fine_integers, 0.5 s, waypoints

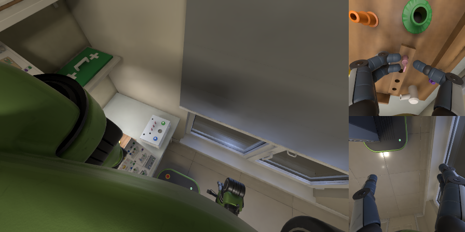R 152 -219 119, 11 0 -99, 99 0 11, 126, tips 0 -75 146, 12 74 147, -12 74 147. L 79 696 37, 0 0 -100, -19 98 0, 22, tips 0 20 130, 12 -19 131, -12 -19 130. Base. Head 25 62. Camera 88 29 1040, 43 20 -88, 42 -91 0
15172,-21883,11886,21609,21698,1160,12610,0,-7486,14559,1151,7366,14673,-1151,7366,14673,7884,69586,3722,-3015,31253,18,2210,0,2041,12989,1151,-1890,13055,-1151,-1867,13036,0,0,0,4357,10816

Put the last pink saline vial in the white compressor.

15203,-21886,11879,21611,21700,1169,12610,0,-7483,14560,1152,7361,14675,-1152,7361,14675,7931,69590,3029,-3156,31234,48,1273,0,1541,12889,1151,-1390,13055,-1152,-1367,13036,5,8,-3,4370,10817
